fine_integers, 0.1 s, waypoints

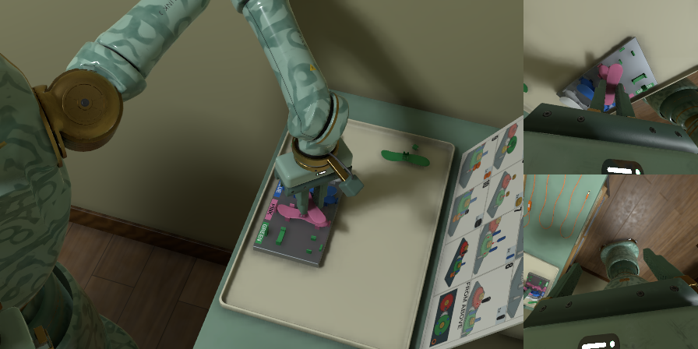R 449 17 277, 0 0 -100, 0 -100 0, 110. L 261 532 68, 0 -1 -100, -7 -100 1, 17. Base. Camera 881 111 1096, -54 29 -79, 48 88 0
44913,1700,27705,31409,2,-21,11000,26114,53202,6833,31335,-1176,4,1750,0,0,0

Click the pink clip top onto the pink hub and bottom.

44889,1691,27686,31412,3,-11,11000,25476,53146,6615,31287,2459,-4,1026,0,-3,1
